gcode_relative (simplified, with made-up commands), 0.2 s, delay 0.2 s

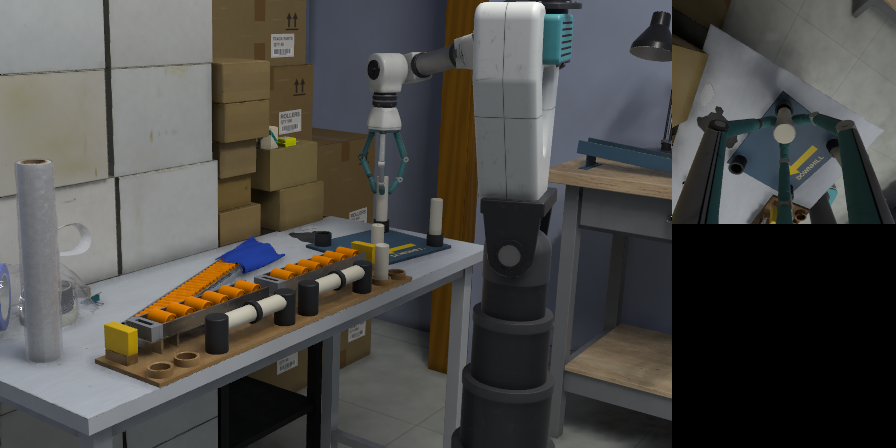R 459 -738 862, -1 2 -100, -96 26 2, 22, tips 0 -18 199, 18 9 199, -11 7 197. Base. Camera -219 1335 1307, 35 -91 -24, -93 -36 2

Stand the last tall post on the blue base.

G91 G1 X0.2 Y0.1 Z-0.5 A-0.1 B0.0 C0.2 S6.7
M100 (middle) -0.9 0.2 0.7
